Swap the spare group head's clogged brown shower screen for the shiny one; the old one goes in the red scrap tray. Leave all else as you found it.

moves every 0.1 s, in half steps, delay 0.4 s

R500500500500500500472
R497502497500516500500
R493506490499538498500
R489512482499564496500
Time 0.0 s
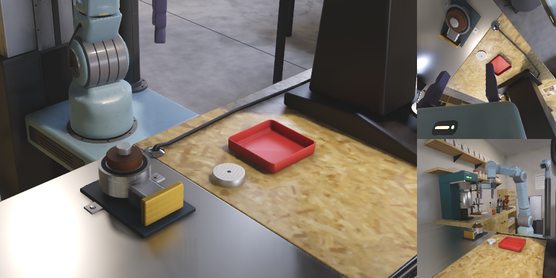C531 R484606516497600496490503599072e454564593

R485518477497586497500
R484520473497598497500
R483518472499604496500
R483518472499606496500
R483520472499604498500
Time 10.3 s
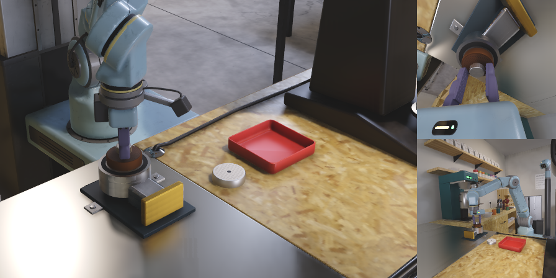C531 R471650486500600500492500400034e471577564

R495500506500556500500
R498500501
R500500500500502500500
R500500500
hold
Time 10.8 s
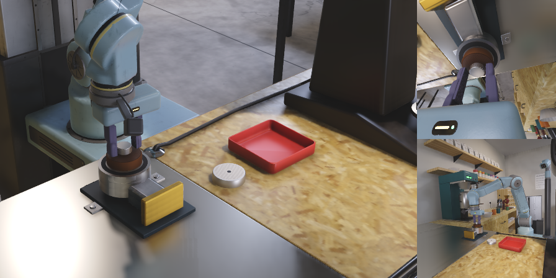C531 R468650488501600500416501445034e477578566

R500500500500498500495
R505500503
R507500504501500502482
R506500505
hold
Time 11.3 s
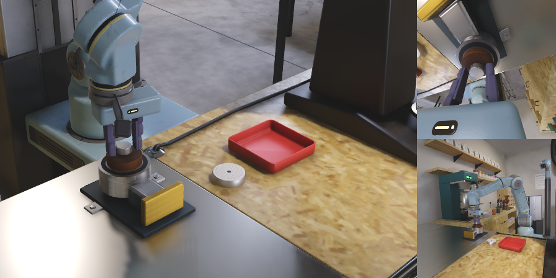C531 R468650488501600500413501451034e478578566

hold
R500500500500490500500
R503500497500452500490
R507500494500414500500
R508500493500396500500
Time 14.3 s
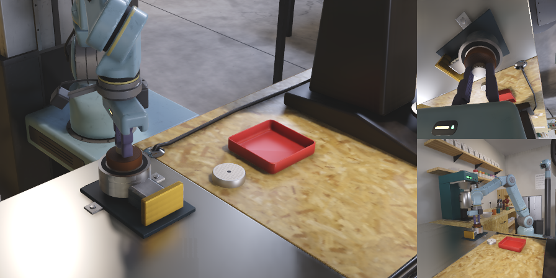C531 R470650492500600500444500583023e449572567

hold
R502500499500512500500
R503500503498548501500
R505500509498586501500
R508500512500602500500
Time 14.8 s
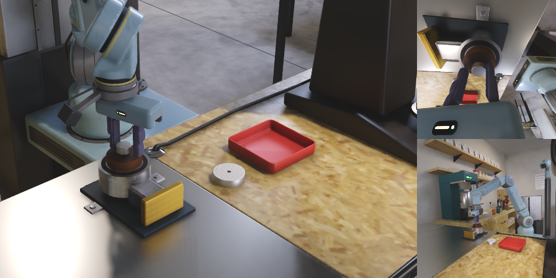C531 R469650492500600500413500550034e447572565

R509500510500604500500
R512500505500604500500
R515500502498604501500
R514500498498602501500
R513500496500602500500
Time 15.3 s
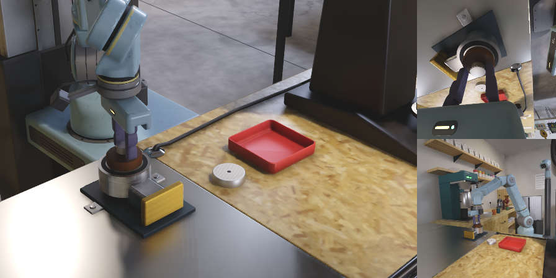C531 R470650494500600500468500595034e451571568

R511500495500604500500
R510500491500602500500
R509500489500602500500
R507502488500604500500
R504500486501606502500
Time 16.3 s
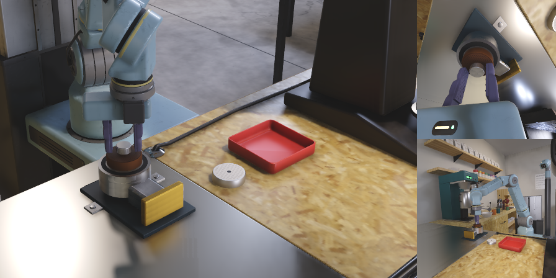C531 R476650490500600500600500502034e461573566

R486500489500612500500
R486500494500612500500
R485500498500612500500e515504500
R485500500500612500500
R484500503501614502500
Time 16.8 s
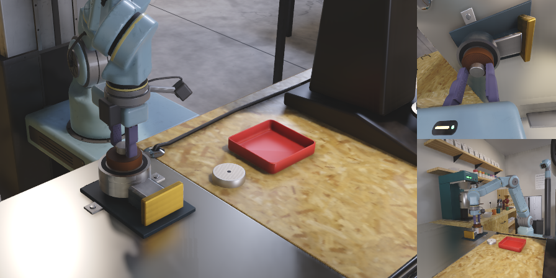C531 R474650486500600500553500415034e467575565

R485500506501612502500
R488500510500608500500
R491500511498596501500
R495500506498556501500
R498500501500518500500
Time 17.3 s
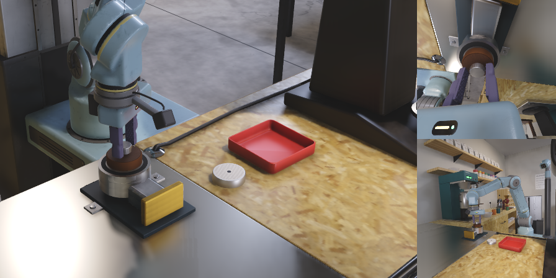C531 R469650486500600500443500418034e474577565

hold
hold
R505500503500498500495
R507502504500498500482
hold
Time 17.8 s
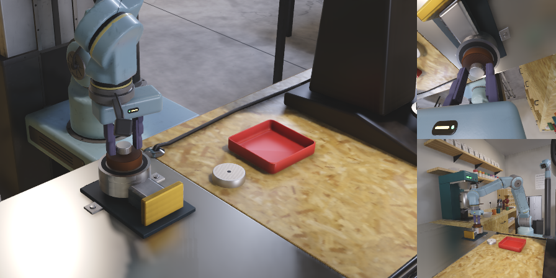C531 R468650488500600500412500452034e477578566

R502500501
hold
R500500500500494500500
R503500497500458500500
R507500494500418500490
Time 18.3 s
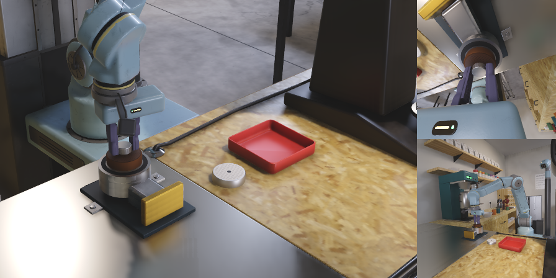C531 R469650488500600500413500451023e477578567

R508500493500396500500
R509500495500390500500
R512500497502386499500
R510500499502388499500
R511500501502388499500
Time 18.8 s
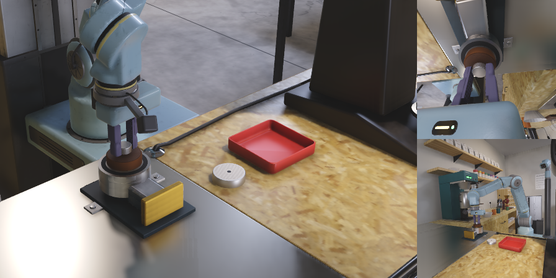C531 R470650487500600500448500415023e473577566

R509500504502390499500
R510500505502386499500
R509500508502386499500
R507500508500388500500
R505500509500392500500
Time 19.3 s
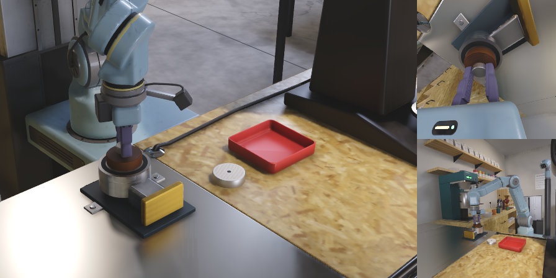C531 R473650487500600500550500413023e466575565

R503500510500392500500
R500500508500392500500
R498500509500392500500
R496500507500396500500
R496500507500396500500
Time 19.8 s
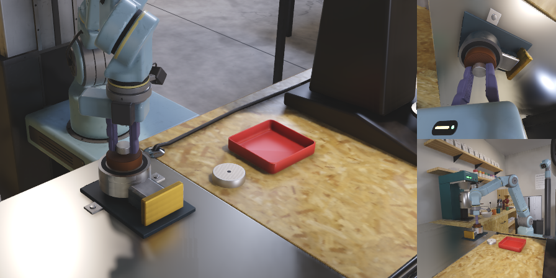C531 R474650490500600500599500489023e462574566

R493500506500396500500
R493500504500396500500
R492500502500396500500
R492500500500398500500
R491500498502398499500
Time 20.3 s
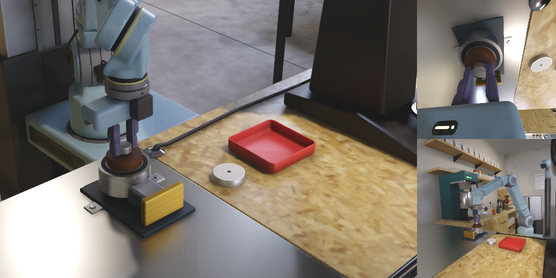C531 R473650492500600500555500583023e455572567

R493500496502396499500
R493500496502396499500
R494500493502396499500
R496500493502402499511
R498500494502440499500
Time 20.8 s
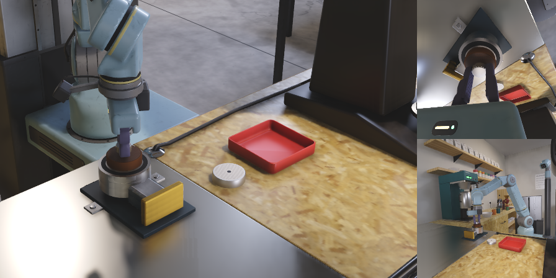C531 R471650493500600500472500596023e451572567

R501500496500478500500
hold
R502500499500508500500
R504500505500544500500
R505500511499584498500
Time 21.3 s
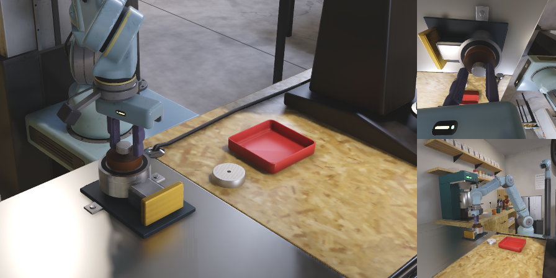C531 R469650492500600500413500550034e447572565

R508500512500600500500
R509500508500602500500
R512500505500604500500
R513500502500602500500
R515500500500602500500
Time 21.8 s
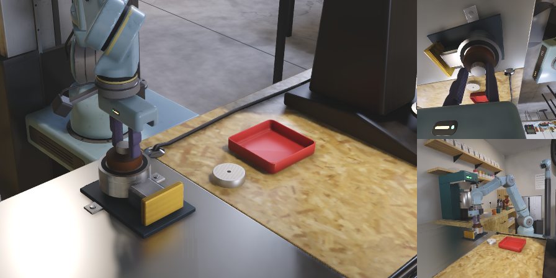C531 R470650493500600500448500586034e449572567

R513500496500604500500
R513500494501604502500
R512500490501602502500
R509500489498604501500
R507500488498604501500
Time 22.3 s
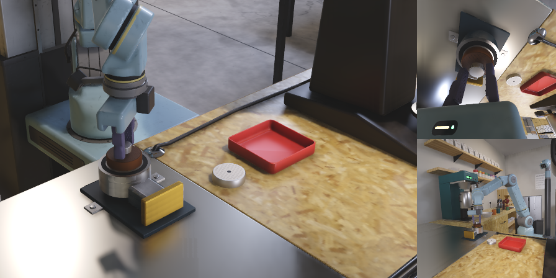C531 R473650494501600500542500591034e454571568

R504500486500606500500
R502500485500606500500
R498500486500608500500
R496500487500606500500
R494502485500610500500
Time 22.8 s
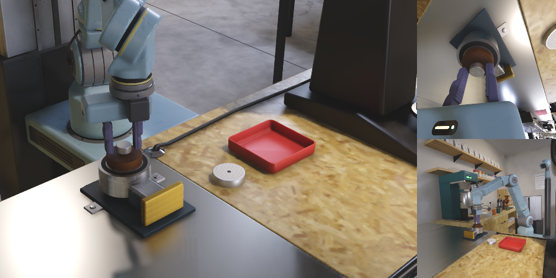C531 R476650490500600500599500515034e460573567

R490500488500612500500
R487500491500614500500
R486500494500612500500
R484500496500612500500
R485500500500612500500
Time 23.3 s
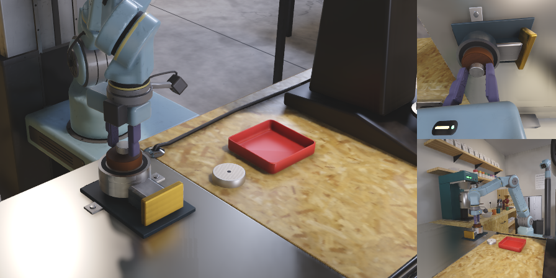C531 R474650487500600500563500422034e466575565

R484502503500614500500e516504504
R485500506500612500500
R486498508500606500500
R493500510500596500500
R495502506500560500500
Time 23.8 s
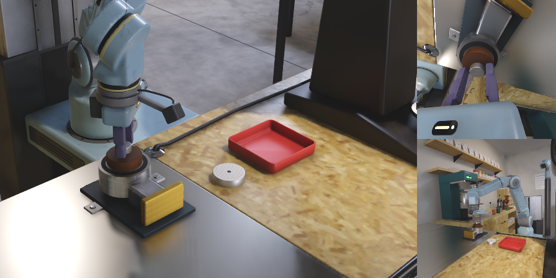C531 R470650486500600500462500407034e472577565

R497500503500520500500
R498500501
hold
R502500499498500501495
R504500501
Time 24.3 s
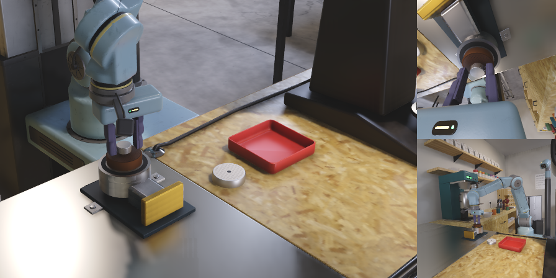C531 R468650488500600500413501451034e476578566

R507500504501500502483
hold
R502500501
hold
R502500499500492500500
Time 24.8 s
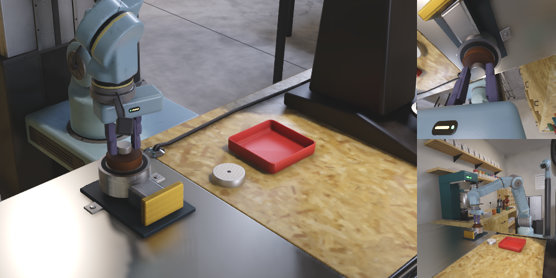C531 R469650488500600500413500451024e477577567

R503500497500456500490
R507500494500418500500
R509500495502396499500
R511500495502390499500
R512500497502388499500
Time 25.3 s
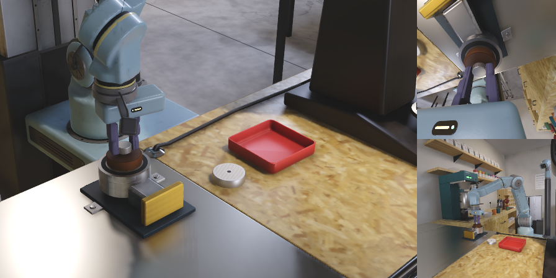C531 R469650488499600500420499440023e476577567

R512500499502386499500
R511500503502388499500
R511500503502386499500
R510500505502388499500
R509500508502388499500
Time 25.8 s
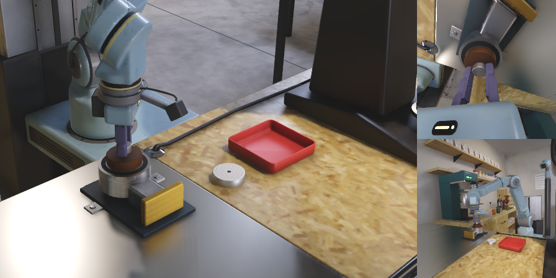C531 R472650487499600499510499400023e469576565

R507500508502390501500
R505500509502394501500
R503500510500392500500
R501500510500392500500
R498500509500392500500
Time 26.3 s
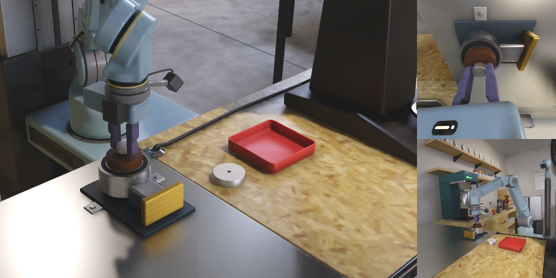C531 R474650489500600500592500460023e462574566

R496500507500396500500
R496500507500394500500
R495500506500396500500
R493500504500398500500
R492500502500398500500
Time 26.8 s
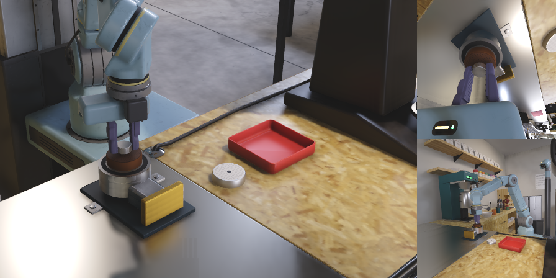C531 R474650491500600500588500548023e458573567

R492500500500398500500
R493500498502398499500
R493500496502396499500
R494500495500396500500
R494500493502396499500
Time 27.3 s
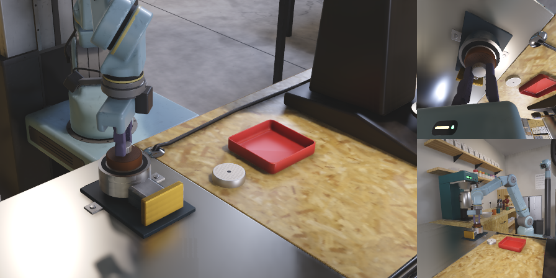C531 R471650493500600500500500600023e452572568

R496500493502404499511
R499500496502438499500
hold
R501500498500498500500
R501500498500508500500
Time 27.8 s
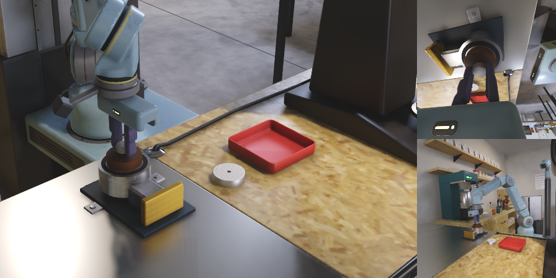C531 R469650492500600500424500564023e448572566

R503500503500544500500
R505500509498582501500
R508500512498600501500
R509500510499602498500
R510500505500600500500
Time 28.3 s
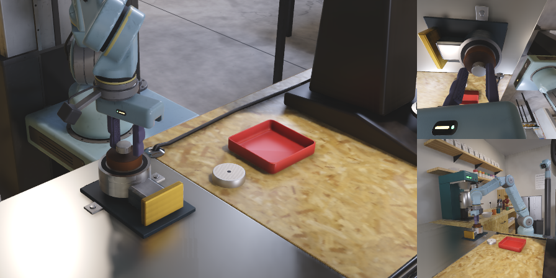C531 R469650492500600500416499554034e447572565

R513500502500602500500
R514500498498602501500
R513500496498602501500
R513500494500600500500
R512500490500602500500
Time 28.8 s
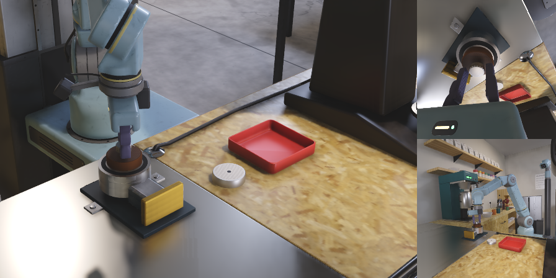C531 R472650494500600500502500600034e452571568

R509500489500604500500
R507500490500604500500
R504500486500606500500
R504500484500608500500
R500502485500608500500
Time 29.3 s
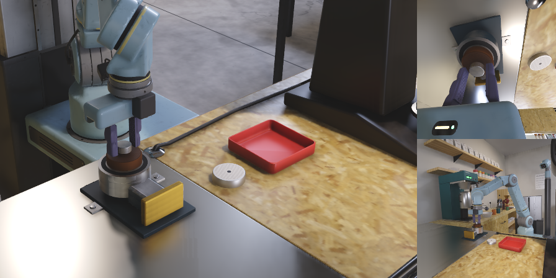C531 R475650492500600500583500555034e458572568

R496500485500612500500
R492500486500608500500
R490500488500612500500
R489500491500614500500
R486500494500614500500
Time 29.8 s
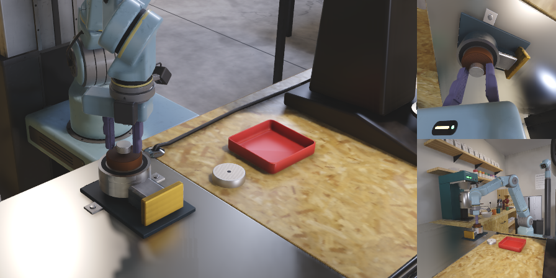C531 R475650488500600500590500457034e464574565

R482500497500616500500
R484500501500616500500
R484502503500616500500e518502503
R485502506500616500500
R486500510498616501500
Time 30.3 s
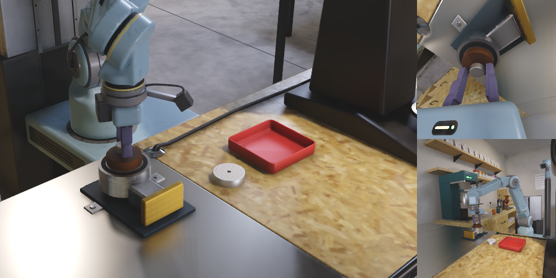C531 R472649486500600500505500400034e470576564

R491500513498612501500
R493500512500604500500
R495500510500580500500
R499500504500538500500
hold
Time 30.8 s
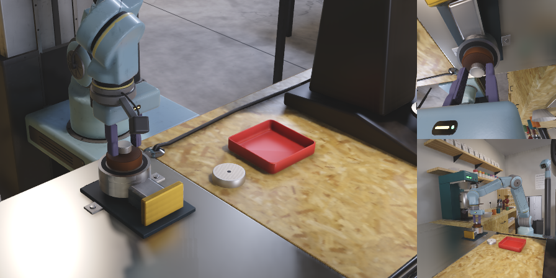C531 R469650488500600500420500440034e475577566

hold
hold
R502500501500498500495
R507500502500500500482
hold
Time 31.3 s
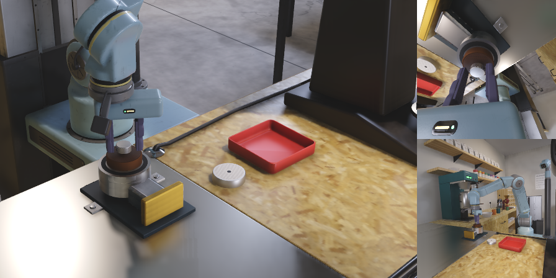C531 R468650489500600500401500483034e479578567

hold
hold
R499500498500492500500
R501500496500458500490
R504502493500422500500
R506502492500402500500
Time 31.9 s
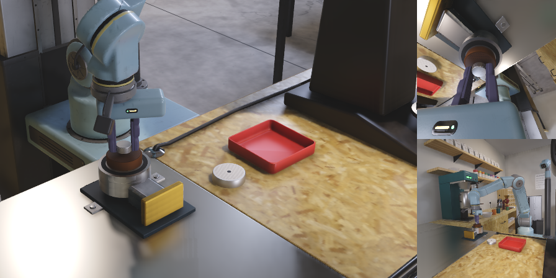C531 R469650489500600500401500483023e480578568

R508500491500394500500
R508500493500390500500
R511500495500390500500
R512500497500392500500
R512500499500390500500
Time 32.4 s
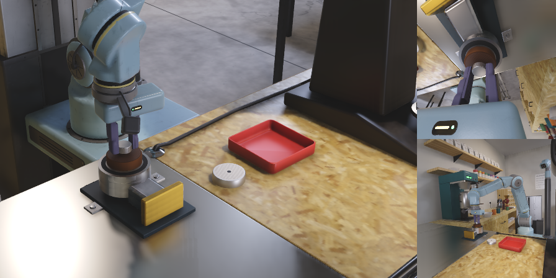C531 R469650488500600500422500438023e475577567

R511500501501390502500
R509500504500390500500
R510500505502390499500
R509500508502390499500
R507500508500390500500
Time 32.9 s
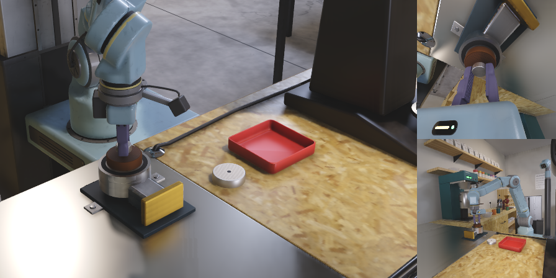C531 R472650487500600500524500403023e467575565

R505500509500390500500
R501500510500392500500
R499500511500392500500
R496500509500394500500
R496500509500394500500
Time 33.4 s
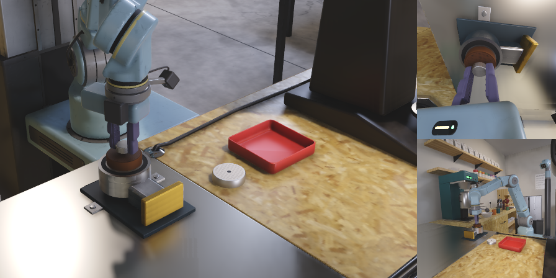C531 R474650489500600500596500471023e461573566

R494500508500394500500
R493500506500394500500
R491500505501396502500
R490500503500396500500
R490500501500396500500
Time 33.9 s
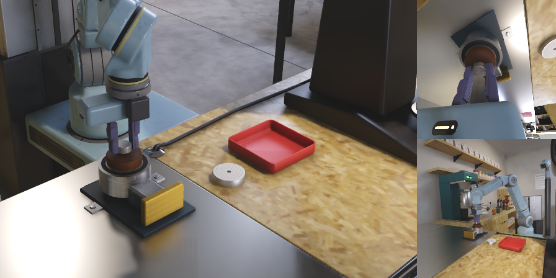C531 R474650492500600500582500557023e457572567

R491500498500398500500
R491500496502400499500
R492500494502400499500
R492500494500404500500
R494498493500418500500
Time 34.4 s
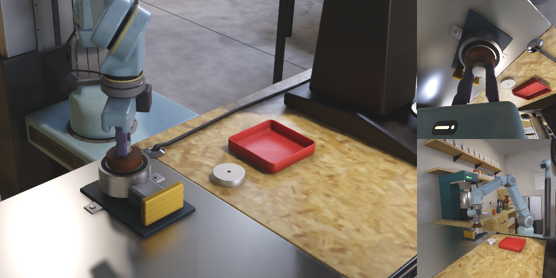C531 R471650493500600500497500600023e452571567

R496496495500440500500
R499498496500468500500
hold
R500500500
hold
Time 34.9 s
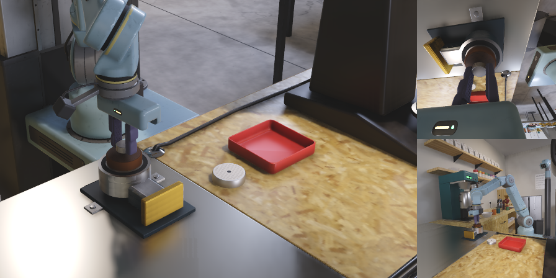C531 R469649492500600500421500561023e447572566

hold
R500502500
R500504500500500500517
hold
hold
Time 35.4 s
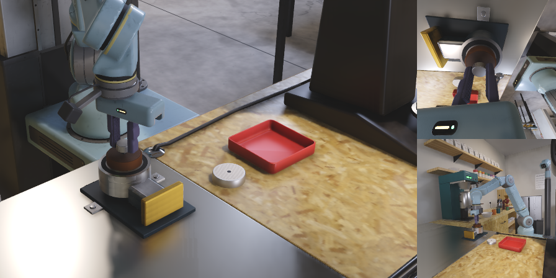C531 R469649491500600500413500550023e447572565

hold
hold
hold
R500500500498500499532
R496500501492494500500
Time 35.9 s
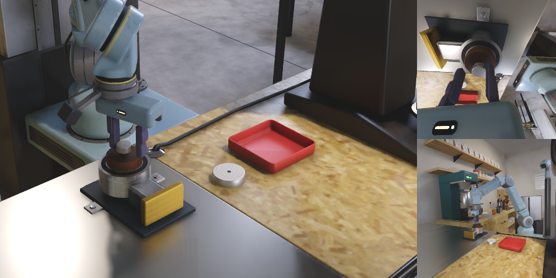C531 R469650491499600500413500550040e447572565

R492500500487488504500
R486500502479482508500
R484502503476480509500
R484500503476478509500
R484500501476478509500
R484500501478480511500
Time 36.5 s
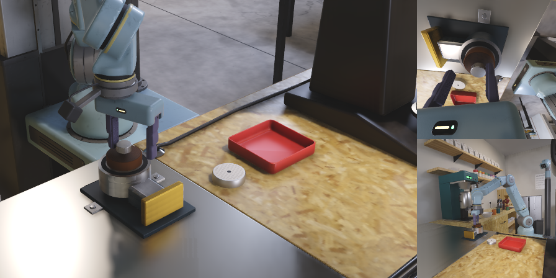C531 R468650491499600494411501546067e446571568

R488504501482484509500
R494512500489492505500
R498518501
R504516499
R506512498500500500492
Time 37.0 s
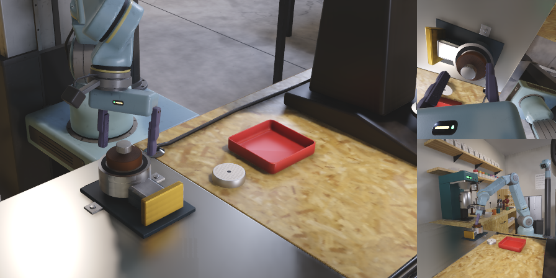C531 R463650492492595470403500525072e446567579

R508506498
R506502498
R504500499
hold
hold
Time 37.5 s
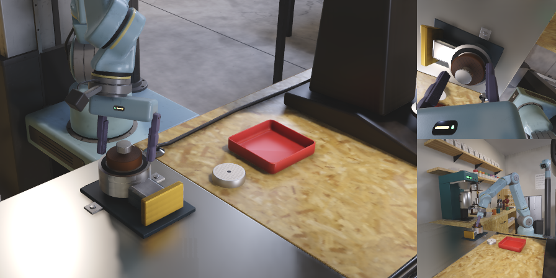C531 R464654491492594467403500524067e447567578

R500500500500500500489
hold
hold
hold
hold
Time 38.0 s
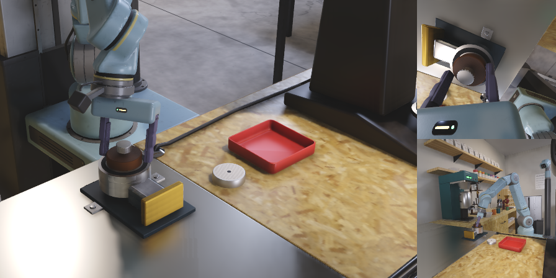C531 R464654491492594467403500524061e447567577

R501500502500500500494
hold
hold
hold
R500490500
R500480500
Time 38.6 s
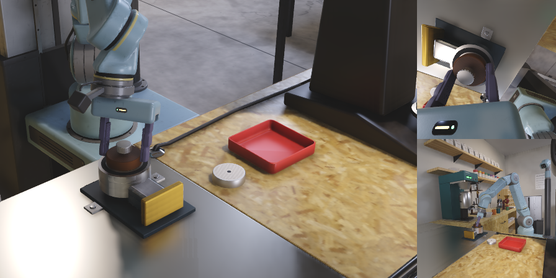C531 R464654491492594467403500524057e447567577

R500470500
R504462501
R524456510502492499500
R548458523502484499500
R572480533502476499500
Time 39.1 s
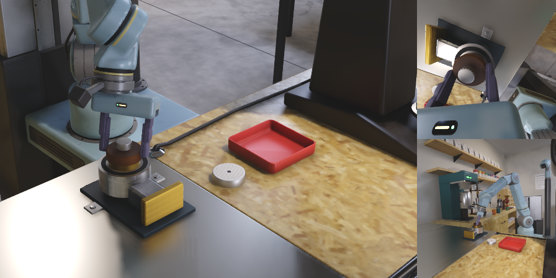C531 R464650491492594467403500523057e447567579

R586502539502472499500
R591518540504470501500
R591522542502468499500
R589524541502470499500
R589524543502470499500
